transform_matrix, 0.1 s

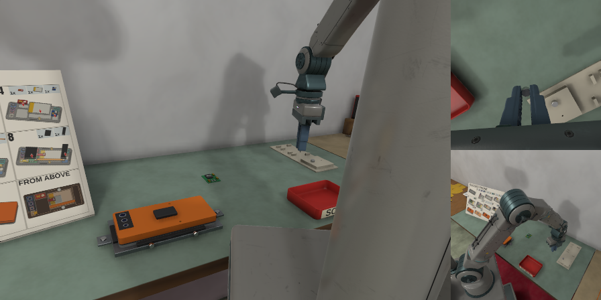R 550 29 80, -1 0 -100, 100 3 -1, 10. Base. Camera -196 232 325, 94 1 -34, 3 -100 5
matrix: -0.031 0.999 -0.011 0.550 1.000 0.031 -0.003 0.029 -0.002 -0.011 -1.000 0.080; gripper: 0.010
base: 0.000 0.000 0.000

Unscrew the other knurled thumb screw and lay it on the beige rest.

matrix: 0.381 0.924 -0.008 0.589 0.924 -0.381 -0.007 -0.018 -0.010 -0.004 -1.000 0.070; gripper: 0.006
